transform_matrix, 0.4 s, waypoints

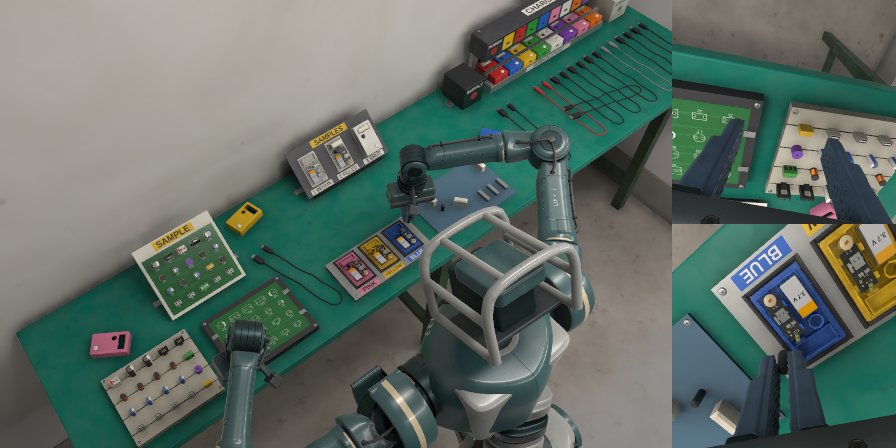R 458 -185 87, -1 0 -100, 41 91 0, 9. L 344 392 133, 22 14 -97, -1 99 14, 60. Base. Camera -282 543 1474, 49 -33 -81, -60 -80 -3
right matrix: -0.914 0.407 -0.005 0.458 0.407 0.914 -0.003 -0.185 0.004 -0.005 -1.000 0.087; gripper: 0.009
left matrix: -0.976 -0.008 0.216 0.344 0.022 0.990 0.136 0.392 -0.215 0.137 -0.967 0.133; gripper: 0.060
base: 0.000 0.000 0.000

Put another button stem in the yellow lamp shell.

right matrix: -0.998 0.062 -0.001 0.461 0.062 0.998 -0.002 -0.090 0.001 -0.002 -1.000 0.082; gripper: 0.007
left matrix: -0.976 -0.007 0.217 0.344 0.022 0.991 0.135 0.392 -0.216 0.137 -0.967 0.133
